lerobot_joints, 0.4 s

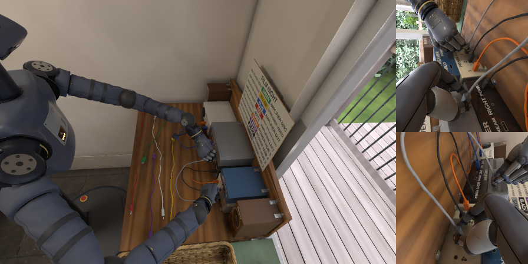R joints 59 58 -83 82 117 -17 -98, 637 -306 42, 64 -9 -76, 23 97 8, 0, tips 15 35 123, 16 57 126, 6 45 63, -10 43 56, -22 42 51. L joints 63 -1 -65 51 75 -41 -84, 681 -145 106, 65 -18 -74, 27 96 0, 0, tips 16 -36 124, 17 -58 126, 7 -45 63, -10 -43 56, -22 -42 51. Torso joints 707. Base. Camera 362 -593 870, 30 60 -74, 93 -36 9
{"right_j1.pos": 58.9, "right_j2.pos": 58.5, "right_j3.pos": -83.3, "right_j4.pos": 81.7, "right_j5.pos": 116.7, "right_j6.pos": -17.1, "right_j7.pos": -97.6, "right_grip.pos": 0, "right_thumb_x.pos": 14.8, "right_thumb_y.pos": 35.4, "right_thumb_z.pos": 123.4, "right_index_x.pos": 16.5, "right_index_y.pos": 56.8, "right_index_z.pos": 125.8, "right_middle_x.pos": 6.2, "right_middle_y.pos": 44.8, "right_middle_z.pos": 62.8, "right_ring_x.pos": -10.0, "right_ring_y.pos": 43.2, "right_ring_z.pos": 56.1, "right_little_x.pos": -21.9, "right_little_y.pos": 42.0, "right_little_z.pos": 50.9, "left_j1.pos": 63.0, "left_j2.pos": -1.4, "left_j3.pos": -64.7, "left_j4.pos": 51.2, "left_j5.pos": 75.1, "left_j6.pos": -40.9, "left_j7.pos": -84.0, "left_grip.pos": 0, "left_thumb_x.pos": 15.6, "left_thumb_y.pos": -36.5, "left_thumb_z.pos": 123.8, "left_index_x.pos": 16.8, "left_index_y.pos": -57.8, "left_index_z.pos": 125.9, "left_middle_x.pos": 6.9, "left_middle_y.pos": -44.7, "left_middle_z.pos": 63.0, "left_ring_x.pos": -10.0, "left_ring_y.pos": -43.2, "left_ring_z.pos": 55.6, "left_little_x.pos": -21.9, "left_little_y.pos": -41.7, "left_little_z.pos": 50.6, "t1.pos": 706.9, "forward.pos": 0.0, "left.pos": 0.0, "turn_left.pos": 0.0}

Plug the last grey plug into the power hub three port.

{"right_j1.pos": 59.8, "right_j2.pos": 57.4, "right_j3.pos": -83.8, "right_j4.pos": 79.1, "right_j5.pos": 120.7, "right_j6.pos": -18.1, "right_j7.pos": -101.4, "right_grip.pos": 0, "right_thumb_x.pos": 19.8, "right_thumb_y.pos": 69.1, "right_thumb_z.pos": 106.3, "right_index_x.pos": 23.4, "right_index_y.pos": 22.0, "right_index_z.pos": 105.4, "right_middle_x.pos": 6.1, "right_middle_y.pos": 44.9, "right_middle_z.pos": 62.7, "right_ring_x.pos": -10.1, "right_ring_y.pos": 43.4, "right_ring_z.pos": 56.0, "right_little_x.pos": -21.5, "right_little_y.pos": 41.9, "right_little_z.pos": 50.9, "left_j1.pos": 65.1, "left_j2.pos": -2.6, "left_j3.pos": -67.2, "left_j4.pos": 46.9, "left_j5.pos": 80.1, "left_j6.pos": -39.4, "left_j7.pos": -87.0, "left_grip.pos": 0, "left_thumb_x.pos": 19.5, "left_thumb_y.pos": -71.5, "left_thumb_z.pos": 105.8, "left_index_x.pos": 23.2, "left_index_y.pos": -21.8, "left_index_z.pos": 104.9, "left_middle_x.pos": 6.9, "left_middle_y.pos": -44.7, "left_middle_z.pos": 63.1, "left_ring_x.pos": -10.2, "left_ring_y.pos": -43.5, "left_ring_z.pos": 55.5, "left_little_x.pos": -21.4, "left_little_y.pos": -41.4, "left_little_z.pos": 50.9, "t1.pos": 705.6, "forward.pos": 0.0, "left.pos": 0.0, "turn_left.pos": 0.0}
